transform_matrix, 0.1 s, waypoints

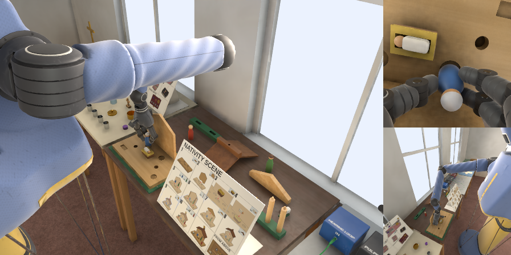R 623 106 78, 11 0 -99, 11 99 1, 23, tips 0 -21 176, 15 24 178, -15 25 178. Base. Camera -199 -813 1048, 63 50 -60, 61 -79 -1
matrix: -0.989 0.108 0.106 0.623 0.108 0.994 0.001 0.106 -0.105 0.012 -0.994 0.078; gripper: 0.023; thumb: 0.000 -0.021 0.176; index: 0.015 0.024 0.178; middle: -0.015 0.025 0.178
base: 0.000 0.000 0.000

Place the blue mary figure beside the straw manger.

matrix: -0.989 0.101 0.107 0.623 0.102 0.995 0.003 0.106 -0.107 0.014 -0.994 0.072; gripper: 0.009; thumb: 0.000 -0.009 0.171; index: 0.015 0.014 0.175; middle: -0.015 0.013 0.174
base: 0.000 0.000 0.001
